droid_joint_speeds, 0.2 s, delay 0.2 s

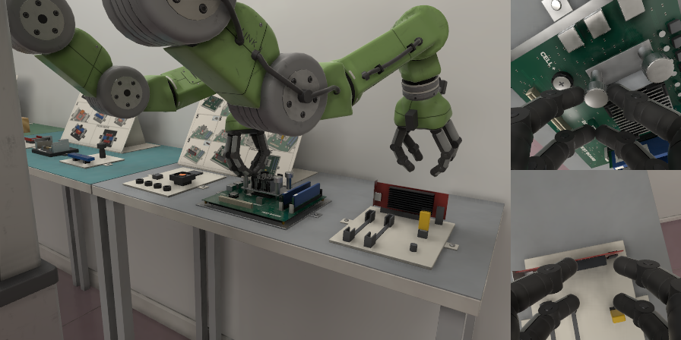R joints 17 -12 54 71 150 106 -131, 569 -336 1020, 42 -7 -90, -17 -99 0, 30, tips 18 -23 147, 18 23 147, -18 23 147, -18 -23 147. L joints -13 10 26 71 137 141 -67, 503 44 955, -10 -19 -98, 87 -50 0, 17, tips 22 16 145, 18 -17 147, -18 -8 146, -18 7 146. Torso joints 843. Base. Camera -232 -488 1192, 79 55 -25, 58 -82 1

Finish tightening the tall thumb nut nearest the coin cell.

[-0.01, -0.02, 0.08, -0.05, -0.01, 0.01, 0.00, 0.76, 0.000, 0.000, 0.000, 0.000, 0.000, 0.000, 0.000, 0.000, 0.000, 0.000, 0.000, 0.000, 0.00, 0.02, -0.02, 0.03, -0.05, 0.07, -0.05, 0.76, -0.007, -0.008, 0.004, 0.000, 0.005, 0.001, 0.000, -0.005, 0.003, 0.000, 0.000, 0.000, -0.010, 0.000, 0.000, 0.00]
